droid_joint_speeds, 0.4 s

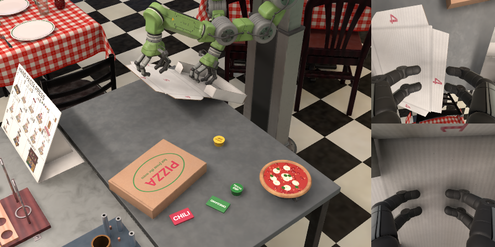R joints -56 -55 49 104 123 96 28, 326 -43 -1, 55 -1 -83, -83 1 -55, 44, tips 18 -30 131, 18 29 130, -18 29 130, -18 -30 130. L joints -17 29 56 35 57 -147 -105, 628 38 218, 15 -1 -99, 99 -1 15, 44, tips 18 30 130, 18 -30 130, -18 -30 130, -18 30 131. Torso joints 682. Base. Camera 1422 1418 1241, -44 -64 -63, -81 59 -3

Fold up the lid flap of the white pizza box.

[-0.38, -0.02, -0.20, 0.04, -0.45, -0.16, 0.58, 0.64, 0.000, 0.000, 0.000, 0.000, 0.001, 0.002, 0.000, 0.003, 0.002, 0.000, 0.000, 0.000, -0.01, -0.13, 0.16, -0.02, 0.01, -0.02, 0.02, 0.66, 0.000, 0.000, 0.000, 0.000, 0.000, 0.000, 0.000, 0.000, 0.000, 0.000, 0.000, 0.000, -0.011, 0.000, 0.000, 0.000]
